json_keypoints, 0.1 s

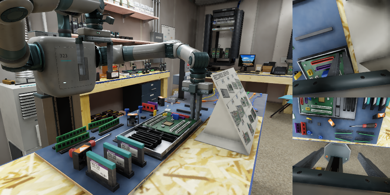R 361 -29 255, 0 0 -100, 0 -100 0, 128. L 688 263 40, 1 0 -100, 100 -7 0, 12. Camera 993 -475 325, -61 75 -24, 78 63 0
{"right": {"points": [361.5, -28.7, 374.8, 361.2, 45.0, 254.7, 361.2, -103.0, 254.9]}, "left": {"points": [687.9, 262.6, 159.7, 704.4, 261.7, 39.8, 672.5, 263.8, 39.7]}}

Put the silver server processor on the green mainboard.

{"right": {"points": [361.1, -28.7, 374.9, 360.8, 45.1, 254.8, 360.9, -102.9, 255.0]}, "left": {"points": [687.2, 262.6, 164.5, 703.8, 261.5, 44.6, 672.0, 263.7, 44.4]}}
